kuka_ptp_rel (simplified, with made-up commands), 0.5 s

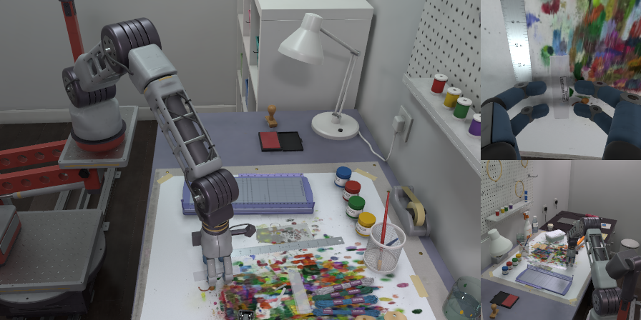R joints 57 50 79 0 51 26, 682 -559 10, 0 0 -100, 14 -99 0, 36, tips 18 -26 131, 18 26 130, -18 26 130, -18 -26 131. Torso joints 299. Base. Camera 677 -1245 853, 7 80 -60, 100 -7 2

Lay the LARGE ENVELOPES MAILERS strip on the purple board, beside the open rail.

PTP_REL {A1 0.00, A2 0.90, A3 0.04, A4 -0.01, A5 -0.94, A6 0.01}
GRIP(36.1)
